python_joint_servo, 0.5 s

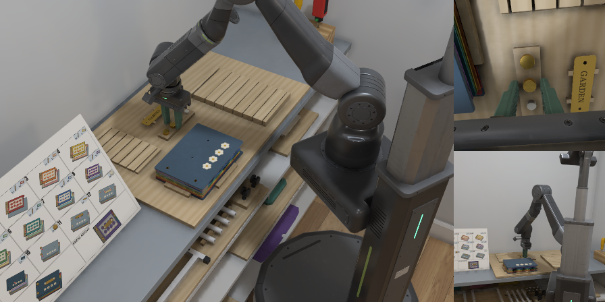R joints -51 52 84 0 44 -69, 440 362 843, -1 0 -100, 87 50 -1, 31. Torso joints 474. Base. Camera -764 841 1961, 63 -35 -69, -49 -87 -1
arm.servo_j([-0.883, 0.899, 1.472, 0.006, 0.773, -1.210])
arm.gripper.move(0.031)
torso.move(0.474)
base.move(0.000, 0.000, 0.000)

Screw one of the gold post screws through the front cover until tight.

arm.servo_j([-0.883, 0.908, 1.473, 0.006, 0.765, -1.211])
arm.gripper.move(0.026)
